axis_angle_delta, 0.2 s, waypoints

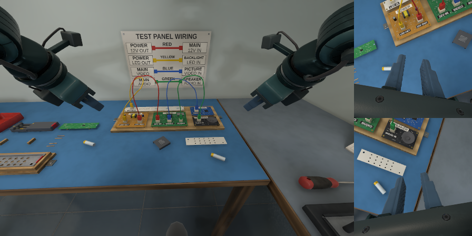R 443 -218 1011, 60 6 -80, 51 -80 32, 26. L 435 230 1016, 60 -6 -80, -48 -82 -30, 26. Base. Head 0 34. Camera 117 0 1183, 83 0 -56, 0 -100 0

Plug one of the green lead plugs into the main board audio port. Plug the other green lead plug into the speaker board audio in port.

right position: -0.4 -0.5 0.5; rotation: -0.70 0.66 0.29 2.2
left position: -0.4 0.6 0.4; rotation: 0.75 0.61 -0.25 2.1
base: 0.0 0.0 0.0
